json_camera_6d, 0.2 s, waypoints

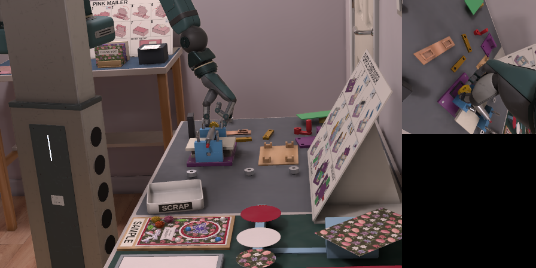R 38 -26 1836, -25 97 3, 97 25 -4, 11, tips 15 28 124, 16 63 125, 6 45 63. Base. Camera 591, -8 -95 -30
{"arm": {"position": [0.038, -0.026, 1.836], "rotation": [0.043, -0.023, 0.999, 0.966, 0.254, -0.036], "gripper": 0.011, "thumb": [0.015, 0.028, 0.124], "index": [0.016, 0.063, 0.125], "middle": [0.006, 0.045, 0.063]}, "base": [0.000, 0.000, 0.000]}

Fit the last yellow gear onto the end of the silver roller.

{"arm": {"position": [0.038, -0.025, 1.832], "rotation": [0.043, -0.024, 0.999, 0.966, 0.254, -0.036], "gripper": 0.000, "thumb": [0.016, 0.039, 0.121], "index": [0.017, 0.051, 0.121], "middle": [0.006, 0.045, 0.063]}, "base": [0.000, 0.000, 0.000]}
